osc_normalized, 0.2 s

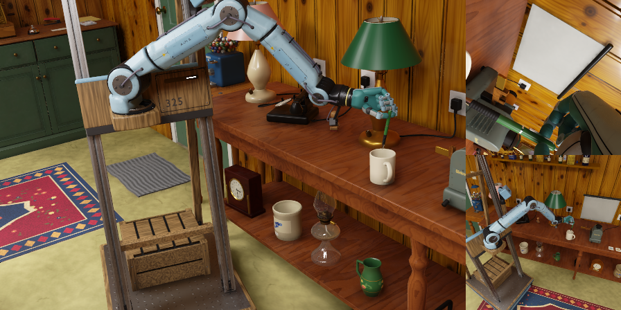R 679 662 987, 97 16 -19, -16 99 0, 0, tips 17 35 107, 19 55 108, 6 44 65, -10 43 57, -22 41 52. Camera 2133 -205 1576, -90 23 -38, 28 96 -8

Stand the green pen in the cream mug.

[0.004, 0.006, -0.080, 0.000, 0.000, 0.000, 1.00, 0.000, 0.000, 0.000, 0.000, 0.000, 0.000, 0.000, 0.000, 0.000, 0.000, 0.000, 0.000, 0.000, 0.000, 0.000]
